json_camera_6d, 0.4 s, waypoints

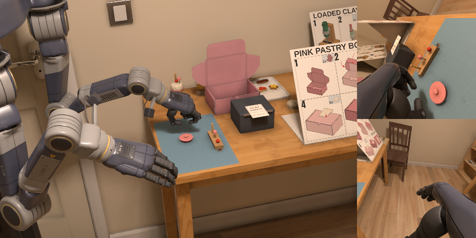R -69 119 1043, 22 54 81, 97 -3 -24, 96, tips 15 -12 123, 21 106 124, 4 106 125, -13 107 122, -28 104 102. L 24 17 1509, 15 64 75, -99 10 12, 9, tips 18 -30 106, 18 -65 108, 6 -43 74, -10 -40 66, -21 -39 60. Base. Camera 828, -7 -86 -51
{"right": {"position": [-0.069, 0.119, 1.043], "rotation": [0.105, -0.840, 0.532, 0.970, -0.032, -0.242], "gripper": 0.096, "thumb": [0.015, -0.012, 0.123], "index": [0.021, 0.106, 0.124], "middle": [0.004, 0.106, 0.125], "ring": [-0.013, 0.107, 0.122], "little": [-0.028, 0.104, 0.102]}, "left": {"position": [0.024, 0.017, 1.509], "rotation": [-0.001, 0.761, -0.648, -0.988, 0.098, 0.117], "gripper": 0.009, "thumb": [0.018, -0.030, 0.106], "index": [0.018, -0.065, 0.108], "middle": [0.006, -0.043, 0.074], "ring": [-0.010, -0.040, 0.066], "little": [-0.021, -0.039, 0.060]}, "base": [0.000, 0.000, 0.000]}

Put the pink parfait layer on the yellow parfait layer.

{"right": {"position": [-0.069, 0.119, 1.043], "rotation": [0.105, -0.841, 0.531, 0.970, -0.032, -0.242], "gripper": 0.096, "thumb": [0.015, -0.012, 0.123], "index": [0.021, 0.106, 0.124], "middle": [0.004, 0.106, 0.125], "ring": [-0.013, 0.107, 0.122], "little": [-0.028, 0.104, 0.102]}, "left": {"position": [0.024, 0.034, 1.500], "rotation": [-0.001, 0.758, -0.652, -0.988, 0.099, 0.116], "gripper": 0.010, "thumb": [0.018, -0.030, 0.107], "index": [0.018, -0.065, 0.108], "middle": [0.006, -0.044, 0.075], "ring": [-0.010, -0.041, 0.065], "little": [-0.021, -0.039, 0.060]}, "base": [0.000, 0.000, 0.000]}
